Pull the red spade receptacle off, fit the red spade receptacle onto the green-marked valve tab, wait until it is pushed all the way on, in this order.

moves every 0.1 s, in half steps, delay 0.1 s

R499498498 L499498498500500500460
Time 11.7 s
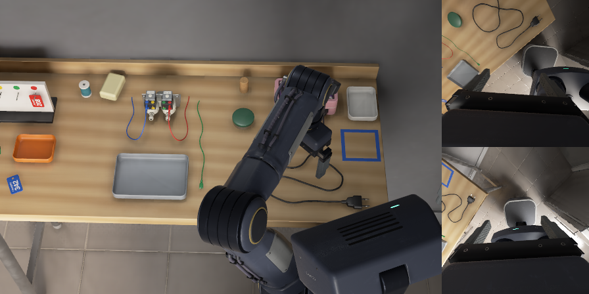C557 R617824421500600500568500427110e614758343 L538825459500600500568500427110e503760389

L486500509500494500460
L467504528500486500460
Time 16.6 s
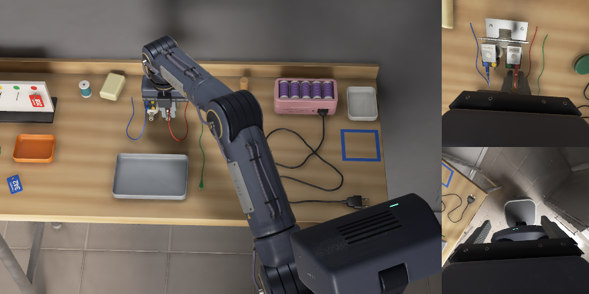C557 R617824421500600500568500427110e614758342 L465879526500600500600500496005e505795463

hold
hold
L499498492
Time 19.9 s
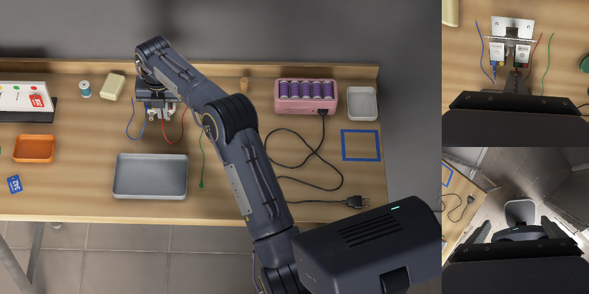C557 R617824420500600500568500427110e614758343 L461879525501600499600499496003e503798464

hold
hold
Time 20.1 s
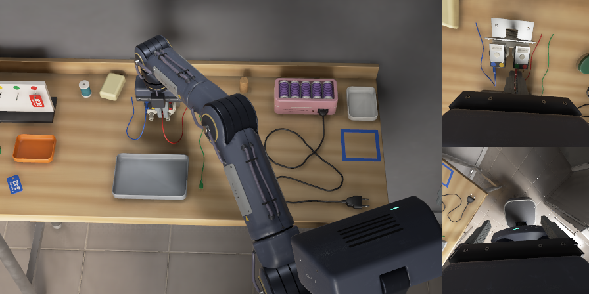C557 R617824420500600500568500427110e614758343 L461879526501600499600499496004e503799464

L499498511
L501498502503500501500
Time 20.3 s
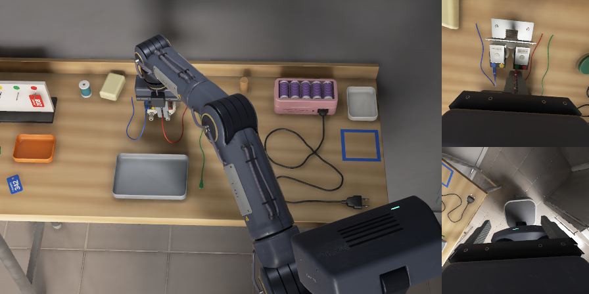C557 R617824420500600500568500426110e614758343 L461879526501600499600499496004e502799464

L499498496
L499498492
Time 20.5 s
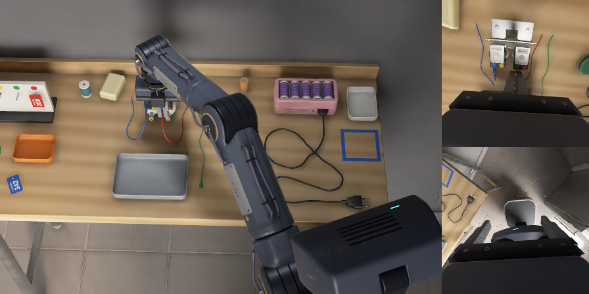C557 R617824421500600500568500426110e614758343 L461879526501600499600499496003e503798464

hold
hold
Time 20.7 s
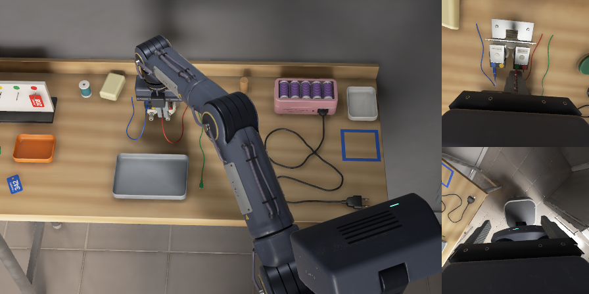C557 R617824421500600500568500426110e614758343 L461879526500600500600500496003e503797464

L501496491500500500514
L499496492498500501510
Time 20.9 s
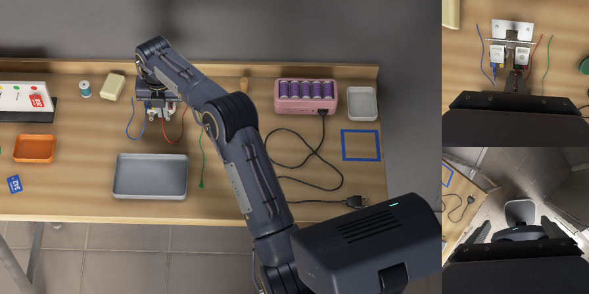C557 R617824421500600500568500427110e614758343 L461879526500600501600500496003e503797463

hold
hold
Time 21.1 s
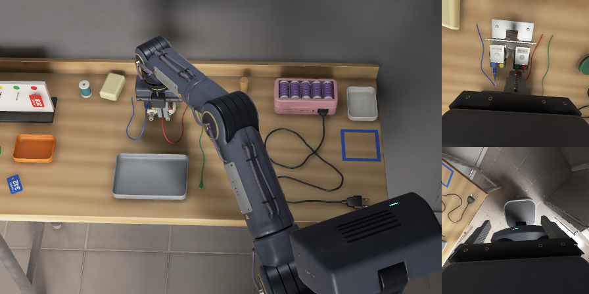C557 R617824421500600500568500427110e614758342 L461879526500600500600500496003e503797463

hold
L501498497
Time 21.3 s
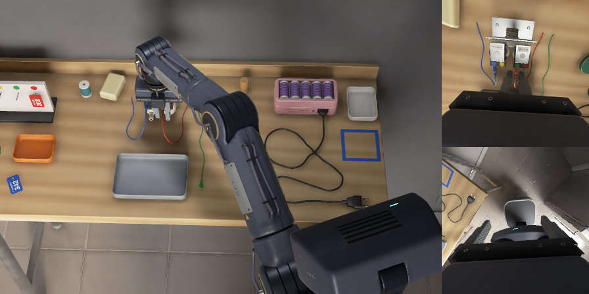C557 R617824420500600500568500427110e614758342 L461879525500600500600500496013e503797463

L501496497
L501482497
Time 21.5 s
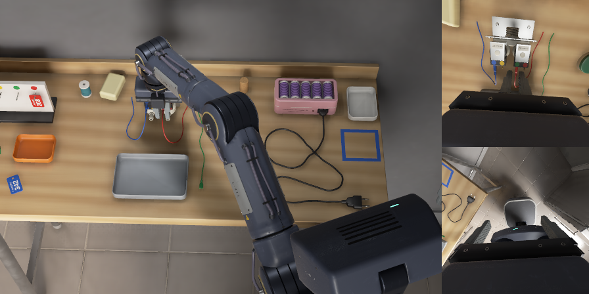C557 R617824420500600500568500427110e614758342 L461879525500600500600500496013e503797463

L499460498
L499434498
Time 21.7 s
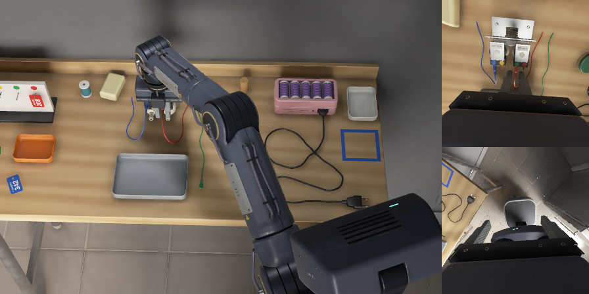C557 R617824421500600500568500427110e614758342 L461878525500600500600500496013e503796463

L500414500502500499540
L501402502502500499540
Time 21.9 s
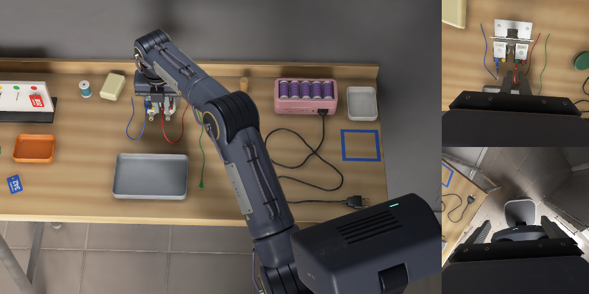C557 R617824421500600500568500427110e614758342 L461871525500600500600500496013e504794462

L501406504500500500540
L499422504500500500540
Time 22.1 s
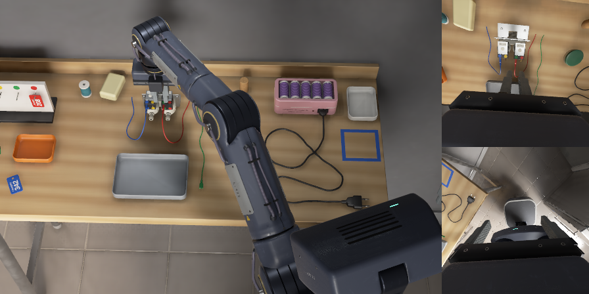C557 R617824421500600500568500427110e614758342 L461861526500600501600500496013e504792460

L499442504500500500540
L500468500500500500537
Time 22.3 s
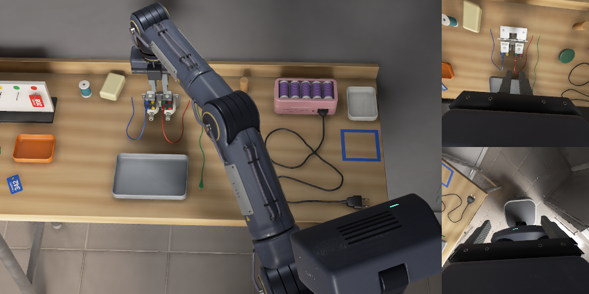C557 R617824421500600500568500427110e614758342 L461852527500600501600500496023e503792460

L501490497
hold
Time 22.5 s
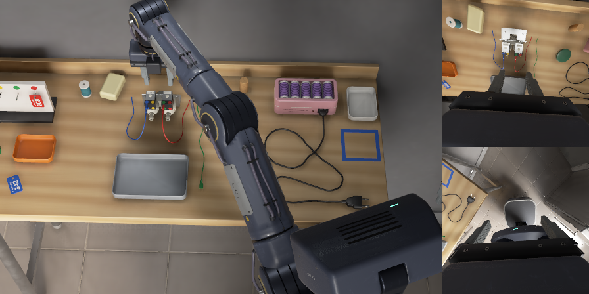C557 R617824421500600500568500427110e614758343 L461848527500600500600500496052e503793460

hold
hold
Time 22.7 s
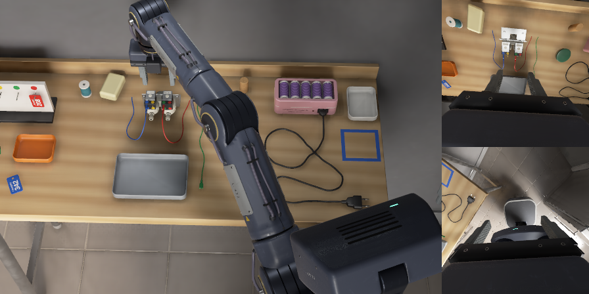C557 R617824421500600500568500427110e614758342 L461848527500600500600500496056e503793460

hold
hold
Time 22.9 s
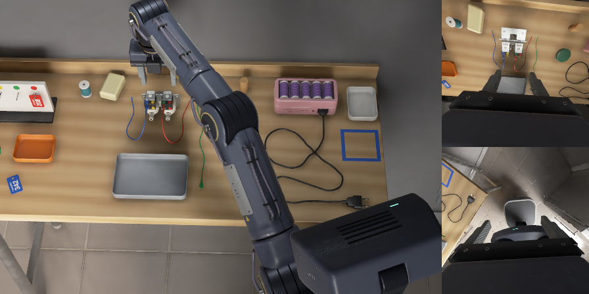C557 R617824421500600500568500427110e614758342 L461848527500600500600500496060e503793460

hold
hold
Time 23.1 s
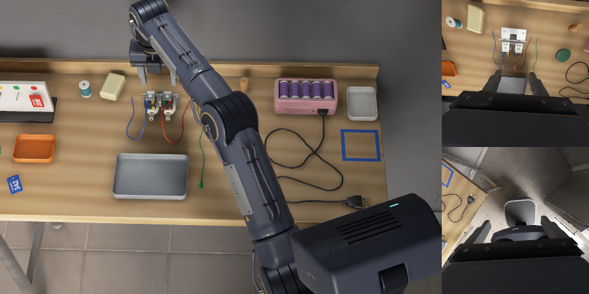C557 R617824421500600500568500427110e614758342 L461848527500600500600500496060e503793460

hold
hold
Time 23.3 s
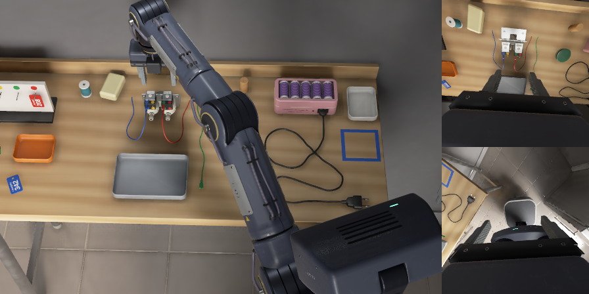C557 R617824421500600500568500427110e614758342 L461848527500600500600500496060e503793460

hold
hold
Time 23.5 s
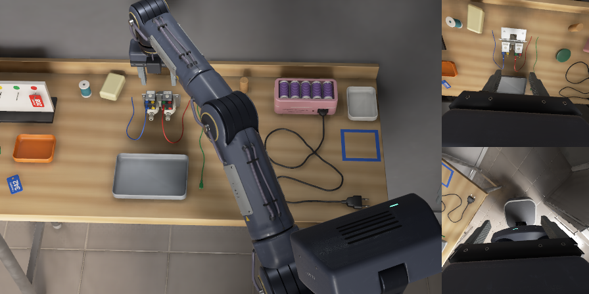C557 R617824421500600500568500427110e614758342 L461848527500600500600500496060e503793460

hold
hold
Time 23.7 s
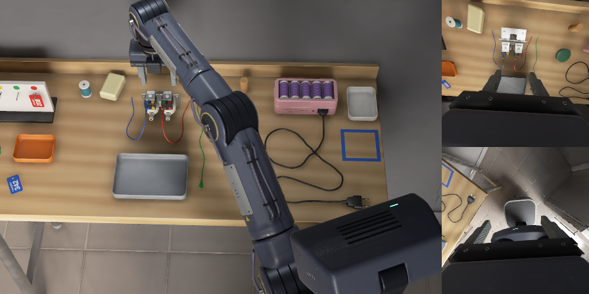C557 R617824421500600500568500427110e614758342 L461848527500600500600500496060e503793460

hold
hold
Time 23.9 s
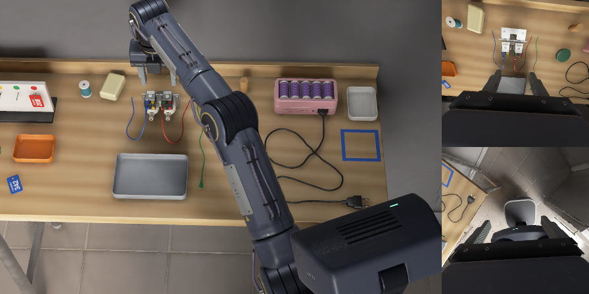C557 R617824421500600500568500427110e614758342 L461848527500600500600500496060e503793460

hold
hold
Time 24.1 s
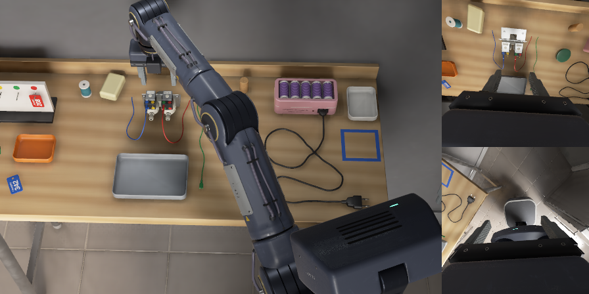C557 R617824421500600500568500427110e614758342 L461848527500600500600500496060e503793460

done
